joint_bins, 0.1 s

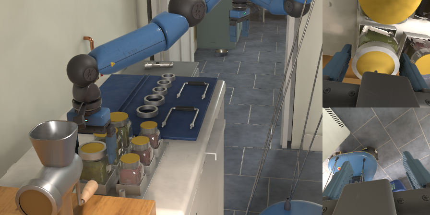R joints 18 15 88 0 -103 -18, 506 -351 85, 0 0 -100, 0 -100 0, 94. L joints 72 50 29 0 -79 -139, 262 794 91, -1 0 -100, -92 -39 1, 88. Torso joints 799. Base. Camera -558 1522 677, 58 -71 -40, -79 -62 -5

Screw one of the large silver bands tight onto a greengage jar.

128 128 128 128 128 128 255 128 128 128 128 128 128 239 128 128 128 128
